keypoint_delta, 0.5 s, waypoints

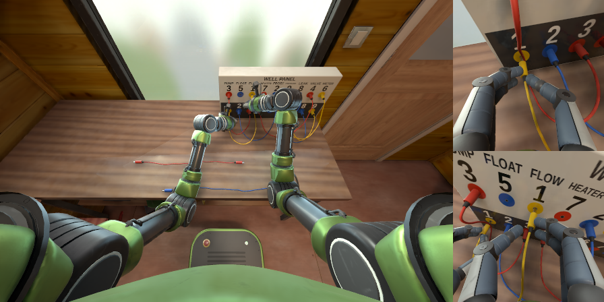R 124 468 600, -7 54 84, 93 -26 25, 18, tips 0 -18 146, 12 17 147, -12 18 147. L 14 573 598, 14 53 84, 96 14 -25, 8, tips 0 4 143, 12 -17 146, -12 -25 149. Base. Head 0 56. Camera 638, 0 83 55, 100 0 0

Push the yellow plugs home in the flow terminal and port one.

R500499501517495504484504496t500509500i500490500m500491500 L497500502495499501505500498t500506502i500507500m500517497 B500500500
